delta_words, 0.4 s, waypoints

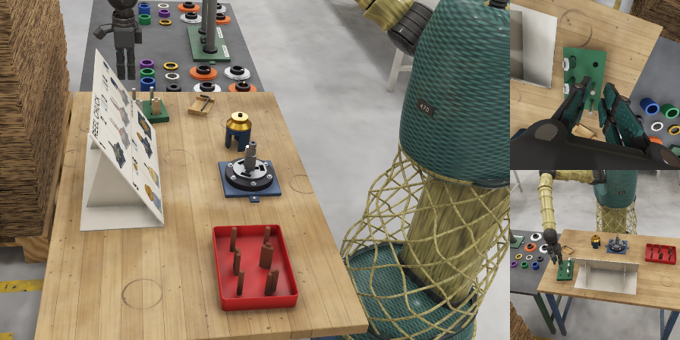R -311 769 1515, 1 100 -1, -17 1 99, 24. Camera 906, 6 58 81, 100 -10 0

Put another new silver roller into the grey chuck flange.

R left 1 down 59 tipleft 1
